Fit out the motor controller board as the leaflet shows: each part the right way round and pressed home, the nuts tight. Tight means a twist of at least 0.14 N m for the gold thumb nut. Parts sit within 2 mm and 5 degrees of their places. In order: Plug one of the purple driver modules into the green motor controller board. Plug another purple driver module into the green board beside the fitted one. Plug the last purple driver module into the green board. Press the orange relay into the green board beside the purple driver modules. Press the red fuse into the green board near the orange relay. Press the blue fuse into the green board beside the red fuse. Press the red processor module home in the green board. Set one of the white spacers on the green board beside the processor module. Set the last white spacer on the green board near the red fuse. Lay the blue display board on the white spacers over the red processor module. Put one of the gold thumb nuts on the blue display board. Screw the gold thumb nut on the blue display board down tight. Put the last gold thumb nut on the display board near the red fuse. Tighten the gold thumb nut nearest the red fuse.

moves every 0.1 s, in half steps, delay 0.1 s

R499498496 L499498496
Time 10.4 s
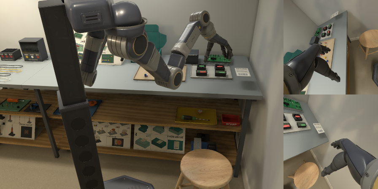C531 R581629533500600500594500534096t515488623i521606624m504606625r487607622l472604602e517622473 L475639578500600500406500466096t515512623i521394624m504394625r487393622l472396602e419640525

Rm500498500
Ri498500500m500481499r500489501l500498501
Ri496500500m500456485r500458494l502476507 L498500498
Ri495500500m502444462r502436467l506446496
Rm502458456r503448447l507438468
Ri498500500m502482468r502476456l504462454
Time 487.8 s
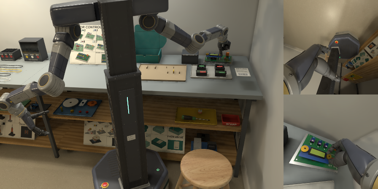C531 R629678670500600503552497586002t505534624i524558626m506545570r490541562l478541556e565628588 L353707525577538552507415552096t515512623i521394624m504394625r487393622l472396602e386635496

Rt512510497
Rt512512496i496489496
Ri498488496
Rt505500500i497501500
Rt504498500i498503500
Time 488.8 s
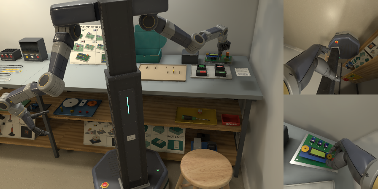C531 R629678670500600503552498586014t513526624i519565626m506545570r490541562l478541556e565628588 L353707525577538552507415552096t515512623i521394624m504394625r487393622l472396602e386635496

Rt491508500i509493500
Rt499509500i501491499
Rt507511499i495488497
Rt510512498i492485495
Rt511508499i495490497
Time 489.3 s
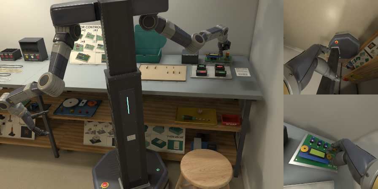C531 R630678669500600503552497585000t504536624i528556625m506545570r490541562l478541556e565628588 L353707525577538552507415552096t515512623i521394624m504394625r487393622l472396602e386635496

Ri495491497
Rt511507498
Rt511508498i494491496
Rt512509497i494491496
Rt512510497
Rt512511496i496489495
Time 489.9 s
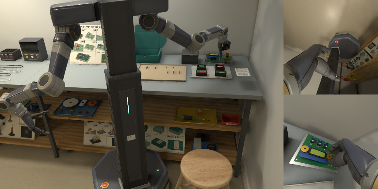C531 R629678670500600503552497586004t506533624i522559626m506545570r490541562l478541556e565628588 L353707525577538552507415552096t515512623i521394624m504394625r487393622l472396602e386635496

Rt511512496i497488496
hold
Rt504499500i498501500
Rt503496500i499504500
Rt501496500i499504500
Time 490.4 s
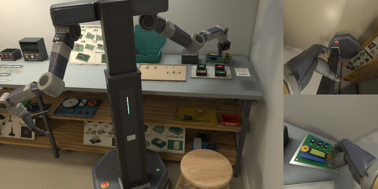C531 R629678670500600503552497586008t515530625i516561626m506545570r490541562l478541556e565628588 L353707525577538552507415552096t515512623i521394624m504394625r487393622l472396602e386635496

Rt496497500i504503500
Rt489501500i509500500
Rt486505500i513496500
Rt487507499i511494499
Rt496508500i505492499
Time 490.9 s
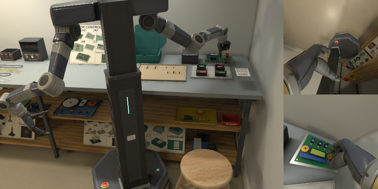C531 R629678670500600503552498586012t507528625i524564626m506545570r490541562l478541556e565628588 L353707525577538552507415552096t515512623i521394624m504394625r487393622l472396602e386635496

Rt504511499i497489498
Rt510513498i493485496
Rt511508499i493488496
Rt510507499
Rt511507499
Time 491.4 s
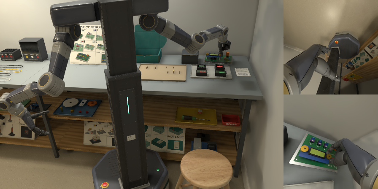C531 R629678669500600503552497585000t504536624i527556626m506545570r490541562l478541556e565628588 L353707525577538552507415552096t515512623i521394624m504394625r487393622l472396602e386635496

Rt511507498i495491496
Rt512508497i494491496
Rt513509497
Ri495489496
Rt511512496
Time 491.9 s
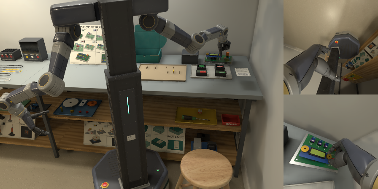C531 R629678670500600503552498586005t508532624i521559626m506545570r490541562l478541556e565628588 L353707525577538552507415552096t515512623i521394624m504394625r487393622l472396602e386635496

Rt510513496i498488496
Rt505500500i498501500
Rt503497500i498503500
Rt502496500i499505500
Rt498497499i501503499
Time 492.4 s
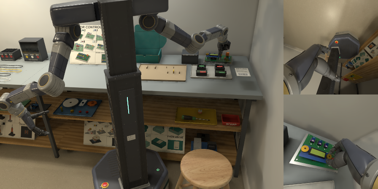C531 R629678670500600503552498586010t515529625i516563626m506545570r490541562l478541556e565628588 L353707525577538552507415552096t515512623i521394624m504394625r487393622l472396602e386635496

Rt492499499i507501499
Rt487503500i512497500
Rt487506500i513494500
Rt492508500i507493500
Rt501510499i500491498
